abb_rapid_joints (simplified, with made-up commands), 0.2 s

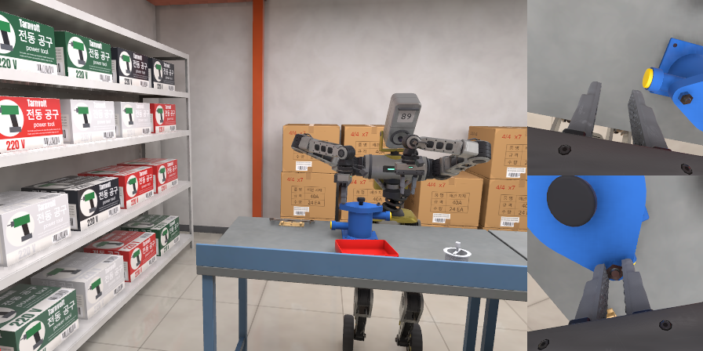R joints 134 55 -123 115 -66 85 150, 383 -240 1003, 0 0 -100, 99 -15 0, 16. L joints 113 18 -88 97 114 -97 -96, 381 20 1057, 0 0 -100, 7 -100 0, 31. Torso joints 355. Base. Camera 2009 -240 1384, -96 -21 -17, -22 98 1
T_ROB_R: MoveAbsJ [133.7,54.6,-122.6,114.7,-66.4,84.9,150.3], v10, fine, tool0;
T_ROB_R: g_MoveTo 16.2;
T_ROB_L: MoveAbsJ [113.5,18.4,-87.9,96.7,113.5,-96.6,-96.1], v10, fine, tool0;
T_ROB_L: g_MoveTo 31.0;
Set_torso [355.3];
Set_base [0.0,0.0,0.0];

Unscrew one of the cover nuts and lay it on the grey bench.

T_ROB_R: MoveAbsJ [132.3,54.8,-120.9,114.5,-66.9,85.8,127.6], v40, fine, tool0;
T_ROB_R: g_MoveTo 0.2;
T_ROB_L: MoveAbsJ [113.5,18.4,-87.9,96.6,113.6,-96.6,-96.2], v10, fine, tool0;
Set_base [0.0,-0.1,0.0];
